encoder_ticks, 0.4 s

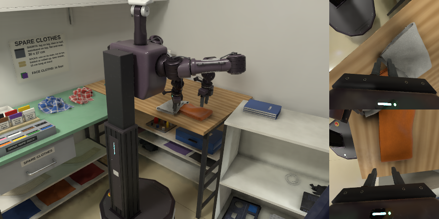R joints 106 59 -116 122 -68 -1 61, 415 -210 933, 9 11 -99, 100 1 9, 42. L joints 95 -5 -118 100 -74 -6 153, 363 -11 851, 14 19 -97, 65 73 24, 18. Torso joints 749. Base. Camera -988 -1050 1661, 69 58 -43, 65 -76 2
3251,2716,732,3437,1277,2034,2738,42,3128,1992,705,3191,1207,1983,3792,18,749,0,0,2048

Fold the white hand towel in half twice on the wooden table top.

3251,2715,732,3437,1277,2034,2739,42,3153,2014,729,3229,1203,1992,3764,29,749,0,0,2048
